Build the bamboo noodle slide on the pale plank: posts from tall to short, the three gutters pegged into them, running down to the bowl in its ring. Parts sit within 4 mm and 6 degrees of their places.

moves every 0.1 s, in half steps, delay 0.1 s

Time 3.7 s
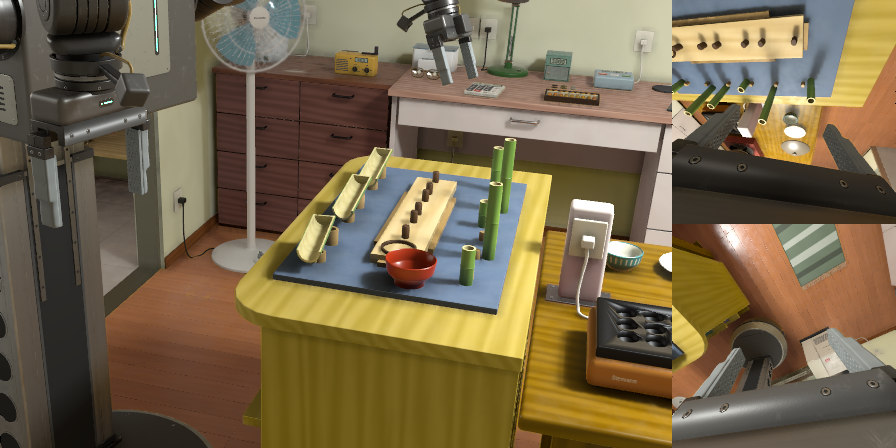C522 R443582463500600500447500415110e384491458 L571594679531591472556506583110e494532725

L547540467501516490500e540570478
L548532457503518490500e545560471
L547526449503520490500e547548465
L545518445505520489500e546536461
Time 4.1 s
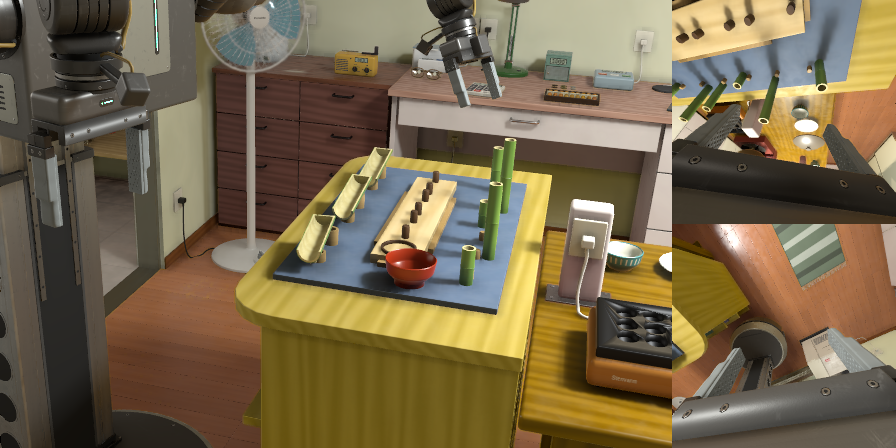C522 R443582463500600500447500415110e384491458 L581603672534589468567502575110e502547720

L543508443507522489500e546524457
L539500444507522489500e542518458
L535494448507518489500e538510460
L531492453509516491500e534504460
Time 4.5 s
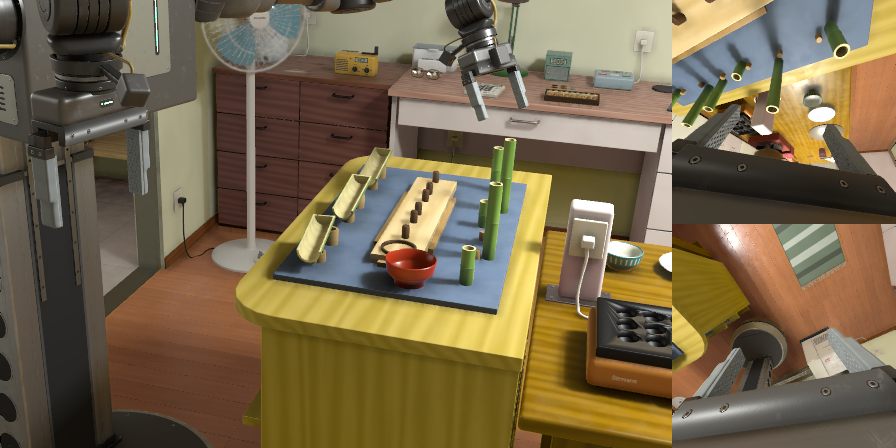C522 R443582463500600500447500415110e384491458 L591604658535587467579492561110e514554709

L528488459507514491500e531500465
L523488466507512491500e523500472
L516490476505510493500e516496480
L510492483504506496500e511494487
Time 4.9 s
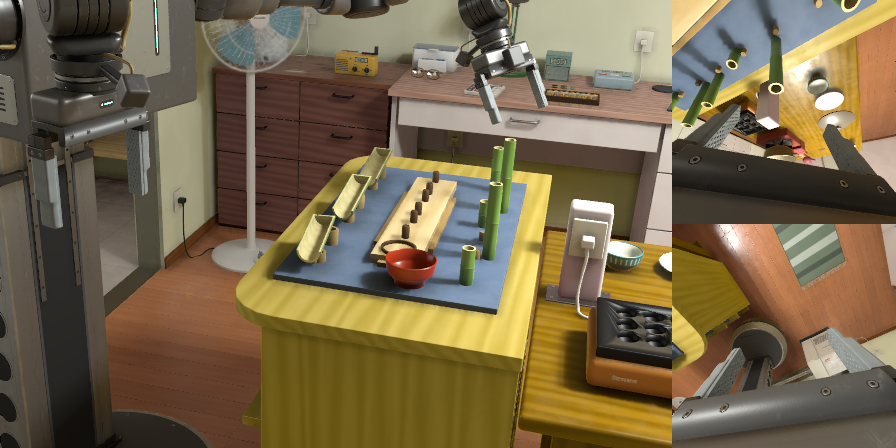C522 R443582463500600500447500415110e384491458 L596602651537587468583484553110e520553702

L505496491502502498500
hold
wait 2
R500496500
R500490500e500490500 L498502500e498494502
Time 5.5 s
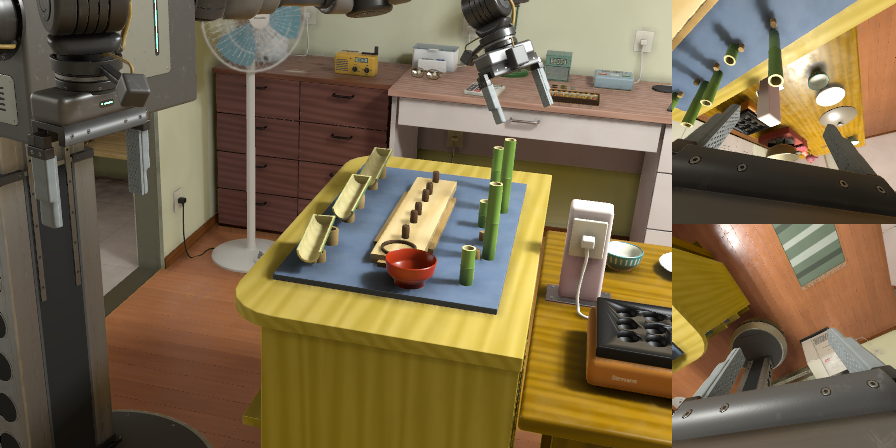C522 R443582463500600500447500415110e384491458 L597601649538587468584483552110e520553701

R500482500e500480500 Le496486502
R498474500e500472498 Le496480502
R498468500e500468498 Le496478502
R500466500e500466500 Le496476502
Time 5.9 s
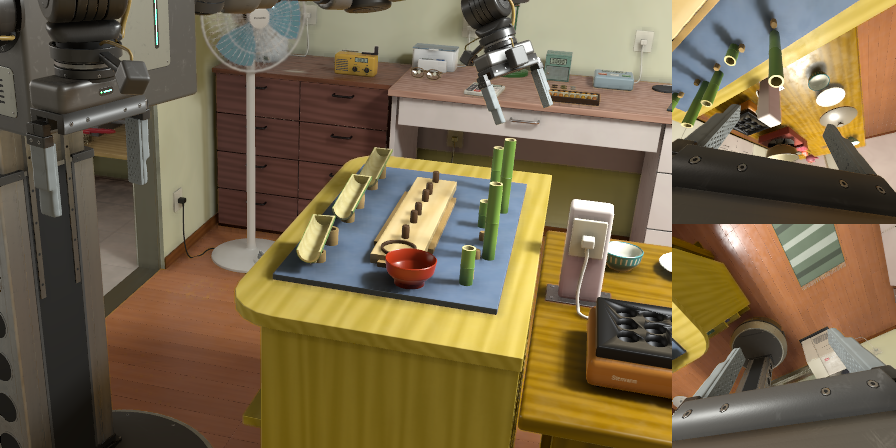C522 R443578463500600500447500415110e384487458 L597601649538587468584483552110e520550702

R500464500e500464500 Le496476502
R500464500e500464500 Le496476502
R500468500e500466500 Le498476502
R500474500e500474500 L500498502e498482500
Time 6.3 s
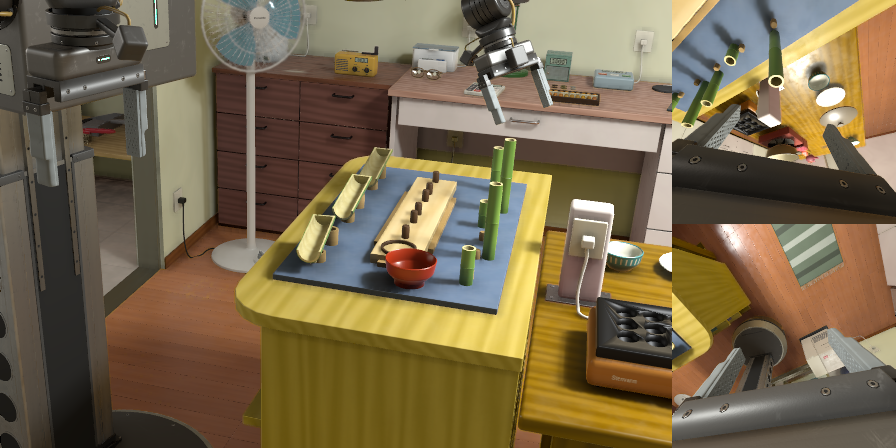C522 R443570463500600500447500415110e384478458 L597601649538587468584483552110e519544702

R500478500e500480500 Le498486500
R500488500e500488500
hold
hold
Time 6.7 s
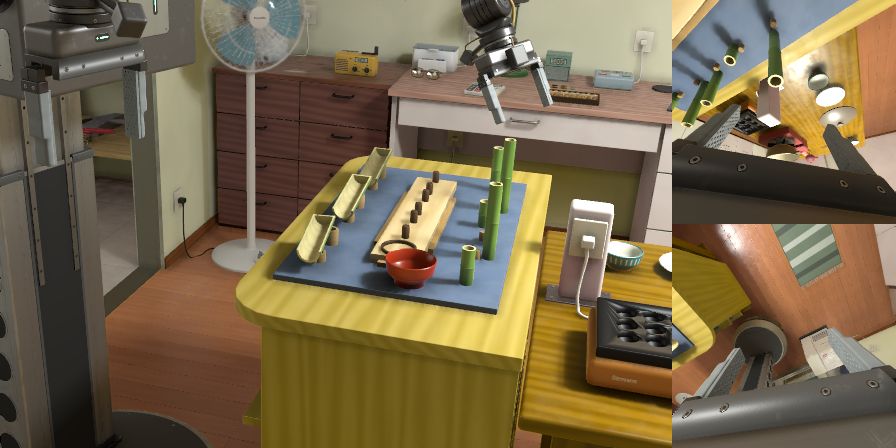C522 R443566463500600500447500415110e384475458 L597601650538587468584483552110e519542703

hold
hold
L498506500505502506460
L494512501507502511460
L490522501512502519460
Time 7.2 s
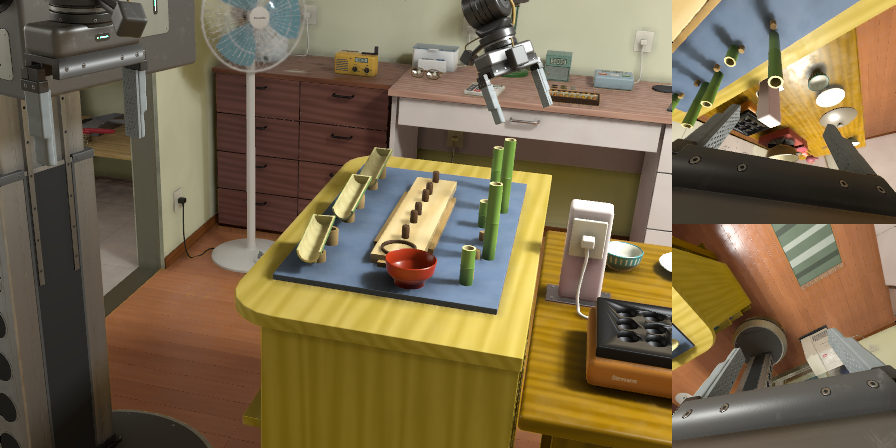C522 R443566463500600500447500415110e384475458 L597602650536588469584483551108e519542702

L488528503515502525460
L486530503517502528460e540486436
L484528504517500526500e538480438
L488520501514500521500e531482445
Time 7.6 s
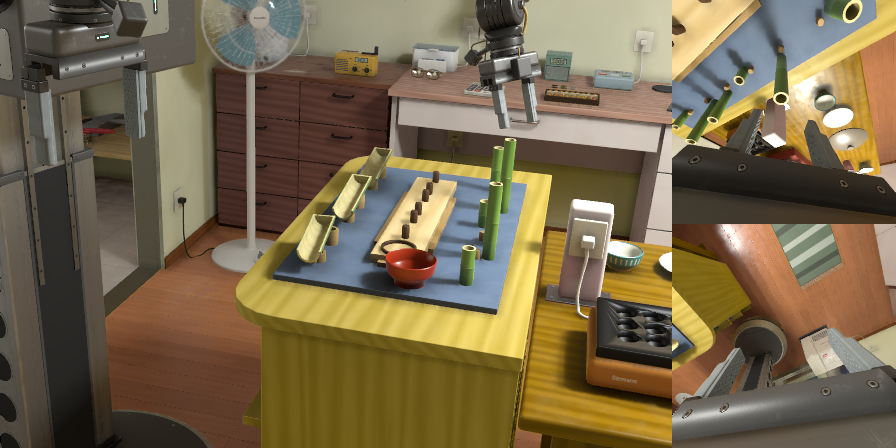C522 R443566463500600500447500415110e384475458 L594608650520595478587493549050e526541691

R498500500 L490512503510500515500e522488458
L494504503505500508500e512490479
hold
hold
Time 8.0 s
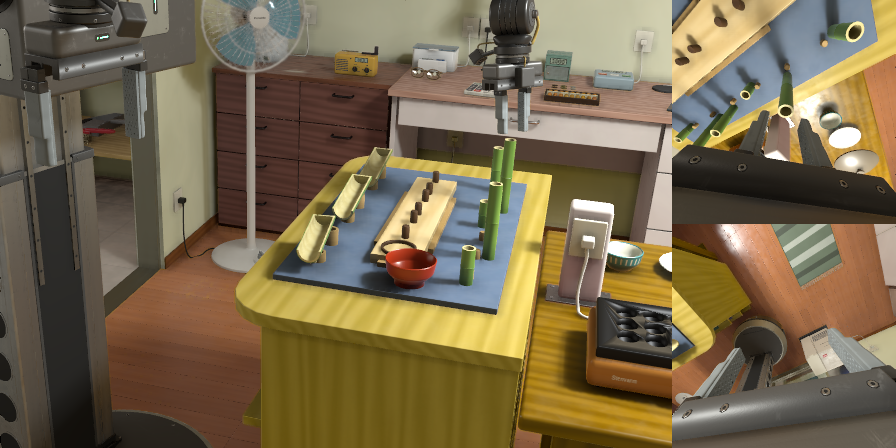C522 R443566463500600500447500415110e384475458 L592611651509598485587500548039e531538682

L500500500
L500502500
L500512500
L500526500e504502498
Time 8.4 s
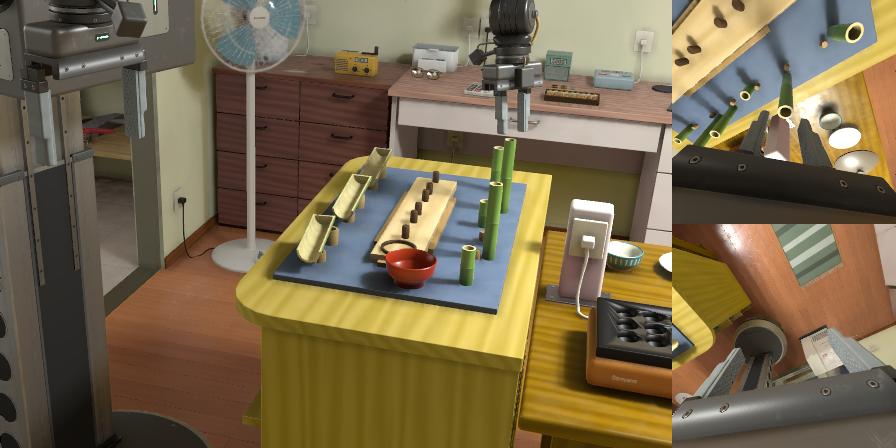C522 R443566463500600500447500415110e384475458 L592611651509598485588500548039e531538682

L500540500e504504498
L500548500e504508496
L500544500e504510496
L502532500e500504498
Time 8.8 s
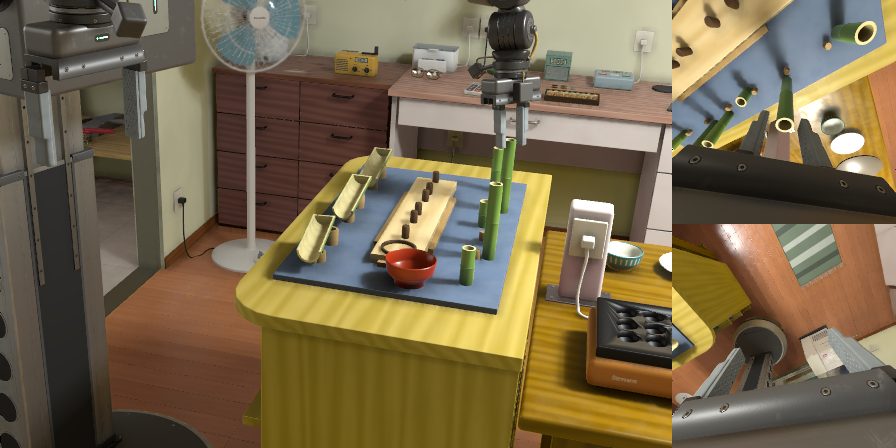C522 R443566463500600500447500415110e384475458 L592619651508599485588500548039e531540682

L500516500
L500502500500498500500
hold
L498500502500500500461
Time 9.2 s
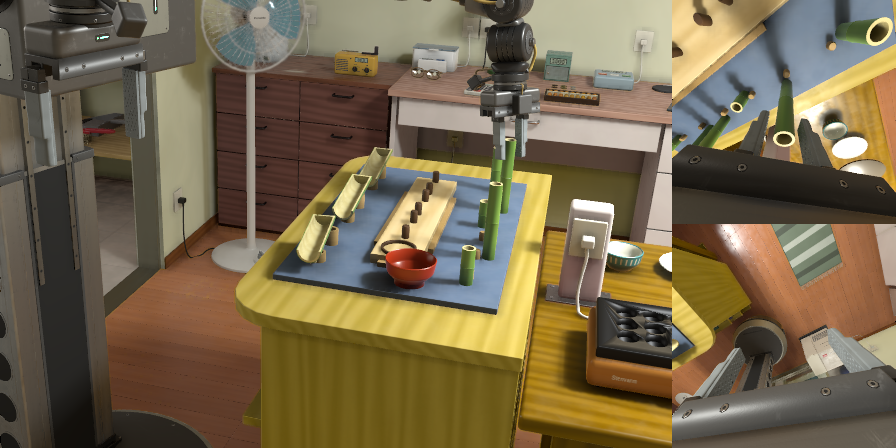C522 R443566463500600500447500415110e384475458 L593623651508599485587500549039e531540681

hold
L500500500
hold
hold
